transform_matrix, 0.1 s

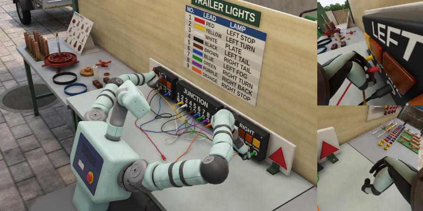R 549 -306 993, 33 31 -89, 17 -95 -26, 11, tips 14 23 90, 14 56 91, 5 36 62. L 733 610 851, 56 -4 -82, 1 -100 5, 2, tips 12 -27 90, 16 -46 92, 6 -38 52. Base. Camera -387 -1125 1918, 47 73 -50, 84 -54 0
right matrix: 0.929 0.173 0.327 0.549 0.069 -0.950 0.305 -0.306 0.363 -0.261 -0.894 0.993; gripper: 0.011; thumb: 0.014 0.023 0.090; index: 0.014 0.056 0.091; middle: 0.005 0.036 0.062
left matrix: 0.825 0.011 0.565 0.733 0.040 -0.998 -0.038 0.610 0.564 0.054 -0.824 0.851; gripper: 0.002; thumb: 0.012 -0.027 0.090; index: 0.016 -0.046 0.092; middle: 0.006 -0.038 0.052
base: 0.000 0.000 0.000

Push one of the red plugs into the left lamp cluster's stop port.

right matrix: 0.930 0.172 0.326 0.550 0.068 -0.949 0.307 -0.306 0.362 -0.263 -0.894 0.992; thumb: 0.014 0.022 0.090; middle: 0.005 0.037 0.062
left matrix: 0.826 0.005 0.563 0.739 0.033 -0.999 -0.040 0.606 0.562 0.052 -0.825 0.851; gripper: 0.000; thumb: 0.017 -0.045 0.080; index: 0.020 -0.029 0.080; middle: 0.006 -0.037 0.053
